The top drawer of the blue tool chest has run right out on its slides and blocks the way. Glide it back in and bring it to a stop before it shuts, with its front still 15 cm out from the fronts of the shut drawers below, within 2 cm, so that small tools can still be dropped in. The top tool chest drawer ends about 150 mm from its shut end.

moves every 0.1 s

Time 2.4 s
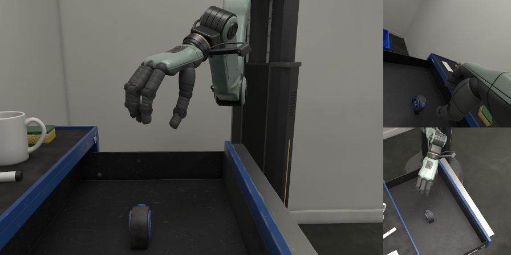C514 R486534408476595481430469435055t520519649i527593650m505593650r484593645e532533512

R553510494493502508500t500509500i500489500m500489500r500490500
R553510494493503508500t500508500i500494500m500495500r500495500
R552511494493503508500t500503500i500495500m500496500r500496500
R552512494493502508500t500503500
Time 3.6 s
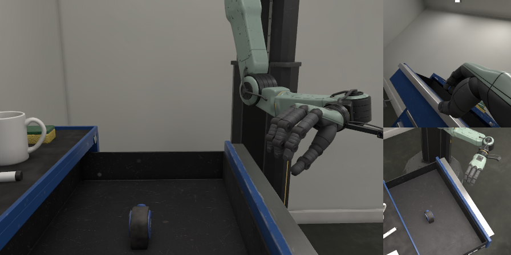C514 R550554400439568459445427460036t519529649i527584650m505584650r484584645e554533514

R526526496496501505500
R520527497496501504500
R515527498496501504500
R509526499497501504500
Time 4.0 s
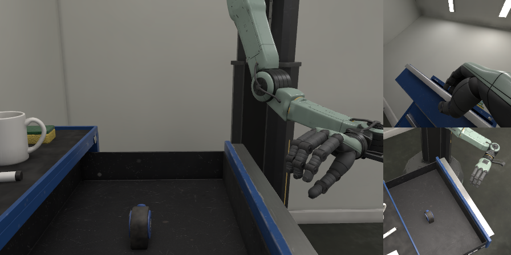C514 R558565398433560456450420467036t519529649i527584650m505584650r484584645e563528506

R504522500498501503500
R501514500
R500507500500500500500
hold
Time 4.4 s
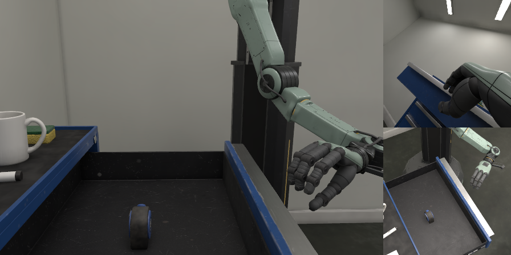C514 R559570398432557455452418468036t519529649i527584650m505584650r484584645e566525502

hold
hold
R495503500
R491506500
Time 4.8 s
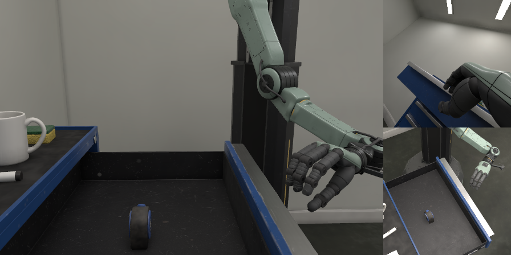C514 R557571398432558455452418468036t519529649i527584650m505584650r484584645e566526502

R486507500
R483507499
R481506499
R480503500
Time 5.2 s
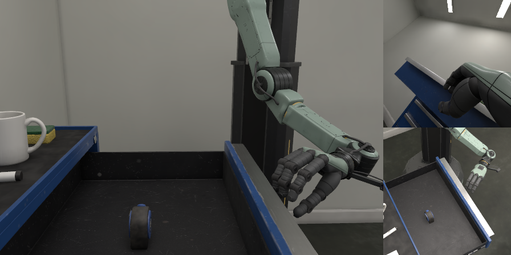C514 R550574398432558455452418468036t519529649i527584650m505584650r484584645e563527503

R480501500
R479500499
R472501500r499504501
R467501500
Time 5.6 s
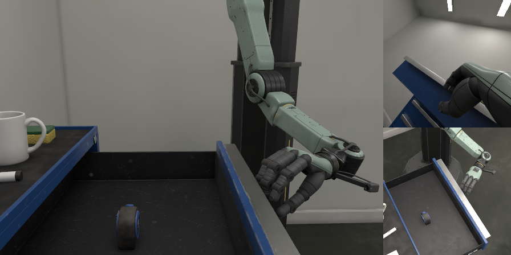C514 R540574398432557455452418468036t519529649i527584650m505584650r485581644e557530506

R463501500r499505501
R460501499r499505501
R459501500r499506502
R459501500499500500500
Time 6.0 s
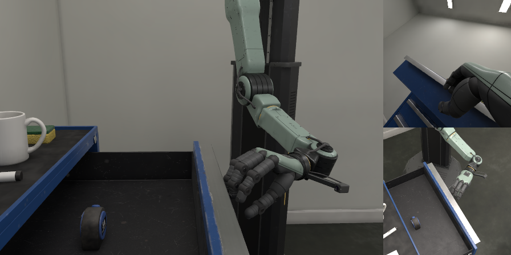C514 R524574397432558455452418468036t519529649i527584650m505584650r484583645e550532511

R459501499r498506502
R459500499499500501500
R459500500
R461500500
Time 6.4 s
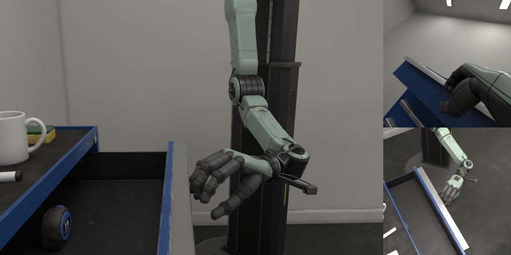C514 R506574397431557455453418469036t519529649i527584650m505584650r483584646e545534514

R465500500
R470500500499501501500
R476500500r500504500
R481500500
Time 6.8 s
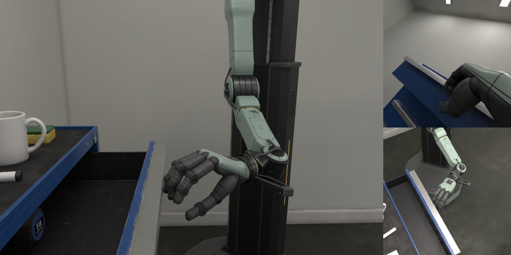C514 R495575397430556455453417469036t519529649i527584650m505584650r483585646e541534514

R486499500
R491499500
R495499500
Rr499503501
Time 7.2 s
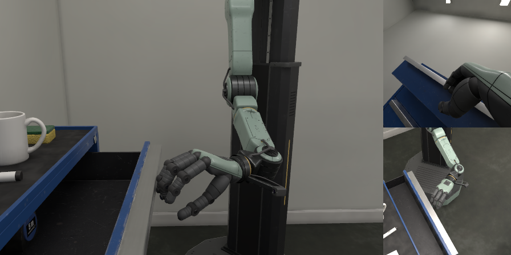C514 R492575397430556455453417469036t519529649i527584650m505584650r484585645e540534515

hold
hold
R505500502t500497500i500503500m500503500r499506500
R511499504t500493500i500506500m500507500r499510500
R520496508t500490500i500509500m500510500r500509499
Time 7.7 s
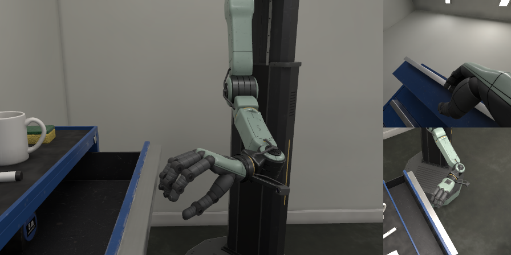C514 R495574398430556455453417470044t519525649i527588650m505588650r483593646e541534515

R526493511t500489500i500510500m500511500r501508500
R527490514t500489500i500511500m500511500r501507500
R525488515t500489500i500511500m500511500r501509500
R523486515t500488500i500511500m500511500r500510500
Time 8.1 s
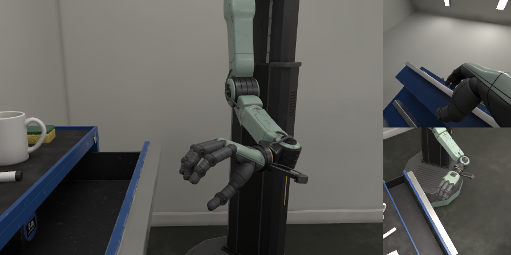C514 R507569404430556455453417470071t519511649i527602650m505602650r484603645e543536522

R521483515t500488500i500511500m500511500r500511500
R518482515t500488500i500511500m500511500r500511500
R515482514t500489500i500511500m500511500r500511500
R512484512t500489500i500509500m500511500r500511500
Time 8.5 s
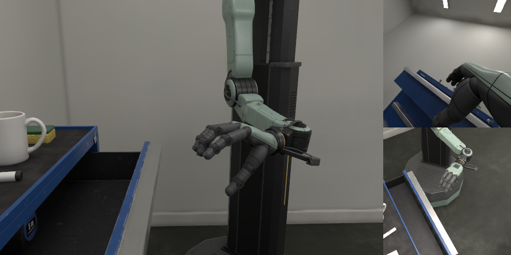C514 R515561411430556455453417470101t519496649i527616650m505616650r484617646e543537530

R509488510t500490499i500507500m500511500r500509500
R505492506t500493499i500507499r500507500
R503495503
Ri500503499
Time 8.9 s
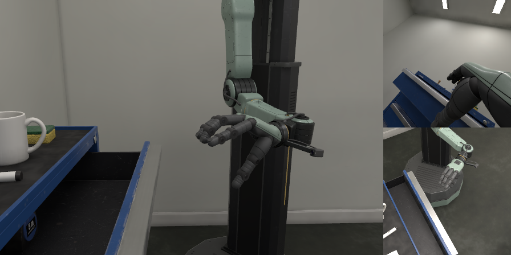C514 R517558413430556455453417470115t519488648i527624650m505625650r484626646e542537532

hold
hold
hold
hold
